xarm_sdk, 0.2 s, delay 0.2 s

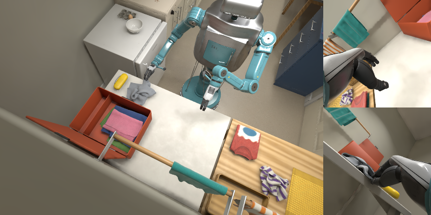R 435 -452 10, 86 -9 -50, 50 -5 86, 0, tips 16 39 125, 22 50 126, 4 49 125. L 565 48 242, 21 1 -98, -98 -6 -21, 66, tips 15 -6 124, 21 -87 126, 4 -87 125. Base. Camera 1135 9 1278, -38 -17 -91, -44 90 2
right.set_servo_cartesian([434.6, -452.2, 10.2, 120.2, 0.0, 84.3])
right.set_gripper_position(0)
right.move_thumb(16.0, 39.3, 125.3)
right.move_index(21.8, 49.9, 125.5)
right.move_middle(4.4, 49.2, 125.4)
left.set_servo_cartesian([565.0, 47.6, 242.3, -168.0, 0.1, -86.7])
left.set_gripper_position(581)
left.move_thumb(15.1, -6.3, 124.4)
left.move_index(21.1, -86.7, 125.6)
left.move_middle(4.3, -87.2, 125.1)
base.move(0.0, 0.0, 0.0)

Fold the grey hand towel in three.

right.set_servo_cartesian([441.2, -443.6, 29.2, 124.6, 0.0, 85.2])
right.move_thumb(19.2, 72.3, 109.3)
right.move_index(18.2, 28.1, 115.1)
right.move_middle(5.0, 40.1, 120.4)
left.set_servo_cartesian([564.9, 47.8, 242.1, -168.0, 0.1, -86.7])
left.set_gripper_position(582)
left.move_thumb(15.2, -6.4, 124.4)
left.move_middle(4.2, -87.1, 125.2)
base.move(0.0, 0.1, 0.0)
